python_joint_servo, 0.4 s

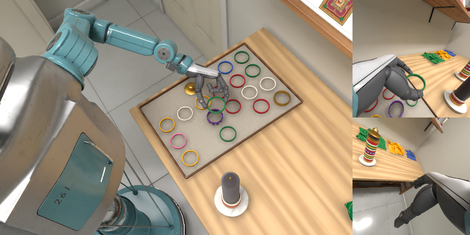R joints 42 48 -26 103 49 -81 20, 527 -316 306, 0 0 -100, 99 15 0, 96, tips 15 -12 123, 21 106 124, 4 106 125. L joints -52 37 30 117 88 -19 19, 306 412 184, 48 -63 -61, -79 -61 0, 36, tips 16 -11 124, 15 -80 126, 6 -44 65. Torso joints 438. Base. Camera 536 -84 1119, -31 38 -87, 91 38 -15
right.servo_j([0.740, 0.833, -0.453, 1.805, 0.847, -1.417, 0.343])
right.gripper.move(0.096)
right.move_thumb(0.015, -0.012, 0.123)
right.move_index(0.021, 0.106, 0.124)
right.move_middle(0.004, 0.106, 0.125)
left.servo_j([-0.899, 0.648, 0.525, 2.036, 1.543, -0.337, 0.334])
left.gripper.move(0.036)
left.move_thumb(0.016, -0.011, 0.124)
left.move_index(0.015, -0.080, 0.126)
left.move_middle(0.006, -0.044, 0.065)
torso.move(0.438)
base.move(0.000, 0.000, 0.000)

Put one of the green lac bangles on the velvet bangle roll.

right.servo_j([0.741, 0.834, -0.452, 1.805, 0.848, -1.418, 0.343])
left.servo_j([-0.655, 0.548, 0.437, 2.270, 0.958, -0.630, 0.844])
left.gripper.move(0.021)
left.move_thumb(0.016, -0.018, 0.124)
left.move_index(0.015, -0.074, 0.125)
left.move_middle(0.006, -0.044, 0.066)
